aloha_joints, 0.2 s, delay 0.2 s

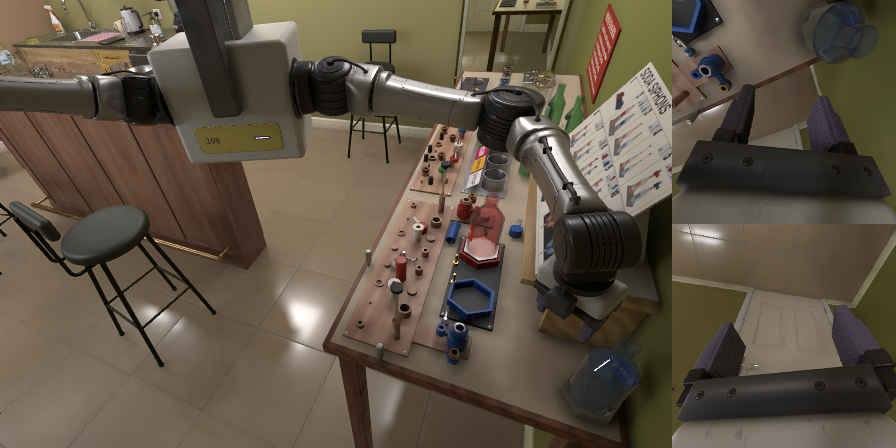R joints 120 39 -105 84 -68 97 -137, 567 -253 485, 0 0 -100, 0 100 0, 94. L joints 75 71 -76 75 77 -94 -51, 502 615 242, -8 15 -99, 81 59 2, 57. Torso joints 456. Base. Camera 863 328 751, -75 -12 -65, -7 99 -10
[1.305, 1.232, -1.324, 1.301, 1.346, -1.636, -0.886, 0.61, 2.098, 0.689, -1.834, 1.460, -1.181, 1.697, -2.399, 1.00, 0.456, 0.000, 0.000, 0.000]

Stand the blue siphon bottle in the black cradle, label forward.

[1.356, 1.106, -1.390, 0.892, 1.257, -1.566, -1.293, 0.61, 2.098, 0.690, -1.834, 1.461, -1.181, 1.697, -2.398, 1.00, 0.456, 0.000, 0.000, 0.000]
